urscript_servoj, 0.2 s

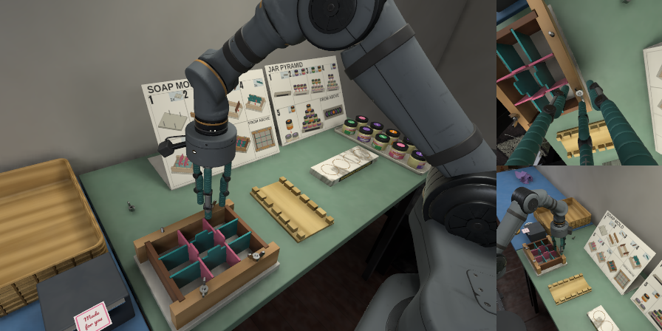R joints 68 -78 43 90 -14 55 76, 530 -69 87, 0 0 -100, 99 17 1, 44. Torso joints 729. Base. Camera 163 255 539, 52 -64 -57, -74 -67 8
servoj([1.1840, -1.3678, 0.7484, 1.5654, -0.2518, 0.9604, 1.3268])
rq_move(168)
set_torso([0.729])
set_base([0.000, 0.000, 0.0000])

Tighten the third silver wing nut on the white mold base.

servoj([1.1555, -1.3375, 0.7340, 1.5926, -0.2499, 0.9454, 0.8192])
